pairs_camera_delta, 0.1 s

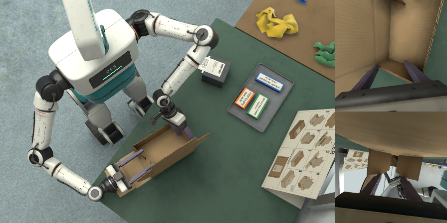R -95 208 1473, 81 -55 21, -59 -76 27, 69. L 84 120 1529, 43 67 60, -58 -31 75, 96. Base. Camera 2346, -1 -33 -94

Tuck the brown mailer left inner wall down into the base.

R: position x=+1 y=+2 z=+10 rotation rx=-0.9 ry=-2.5 rz=+0.8 grip=+1 | L: position x=+2 y=+1 z=+15 rotation rx=+2.1 ry=-3.1 rz=+1.0 grip=+2 | base forward=+0 left=+0 turn_left=+0.0
